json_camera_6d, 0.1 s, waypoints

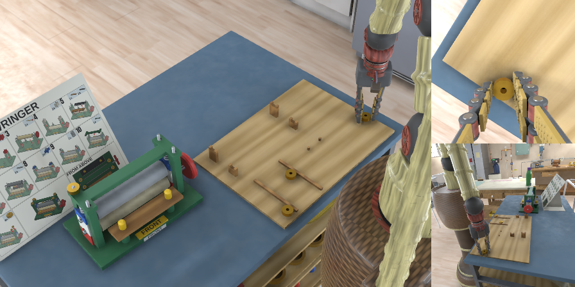R 438 -87 1768, 4 70 71, -99 -5 10, 27. Base. Camera 2110, -4 -70 -71
{"arm": {"position": [0.438, -0.087, 1.768], "rotation": [-0.104, 0.709, -0.698, -0.994, -0.047, 0.101], "gripper": 0.027}, "base": [0.000, 0.000, 0.000]}

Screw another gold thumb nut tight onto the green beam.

{"arm": {"position": [0.435, -0.097, 1.756], "rotation": [-0.118, 0.708, -0.696, -0.992, -0.056, 0.112], "gripper": 0.019}, "base": [0.000, 0.000, 0.000]}
